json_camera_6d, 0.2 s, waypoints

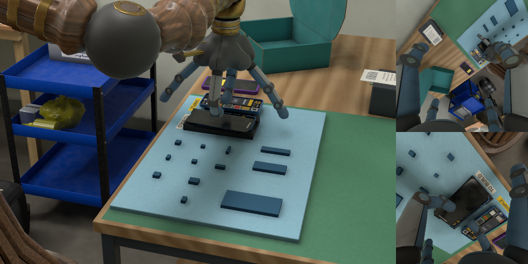R 54 -51 1317, -1 88 47, 28 -45 85, 43, tips 0 -33 163, 135 0 166, 0 30 162, -135 0 166. L 230 -454 1238, -1 88 47, -22 46 -86, 195, tips 0 110 179, 110 0 179, 0 -110 179, -110 0 179. Camera 629, 1 -88 -47
{"right": {"position": [0.054, -0.051, 1.317], "rotation": [-0.959, -0.145, 0.242, 0.282, -0.448, 0.848], "gripper": 0.043, "thumb": [0.000, -0.033, 0.163], "index": [0.135, 0.000, 0.166], "middle": [0.000, 0.030, 0.162], "ring": [-0.135, 0.000, 0.166]}, "left": {"position": [0.230, -0.454, 1.238], "rotation": [0.976, 0.113, -0.184, -0.215, 0.458, -0.862], "gripper": 0.195, "thumb": [0.000, 0.110, 0.179], "index": [0.110, 0.000, 0.179], "middle": [0.000, -0.110, 0.179], "ring": [-0.110, 0.000, 0.179]}}

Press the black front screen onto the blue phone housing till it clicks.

{"right": {"position": [0.055, -0.051, 1.317], "rotation": [-0.959, -0.145, 0.243, 0.282, -0.448, 0.848], "gripper": 0.053, "thumb": [0.000, -0.038, 0.169], "index": [0.146, 0.000, 0.157], "middle": [0.000, 0.040, 0.171], "ring": [-0.145, 0.000, 0.158]}, "left": {"position": [0.230, -0.454, 1.238], "rotation": [0.976, 0.114, -0.184, -0.216, 0.459, -0.862], "gripper": 0.195, "thumb": [0.000, 0.110, 0.179], "index": [0.110, 0.000, 0.179], "middle": [0.000, -0.110, 0.179], "ring": [-0.110, 0.000, 0.179]}}
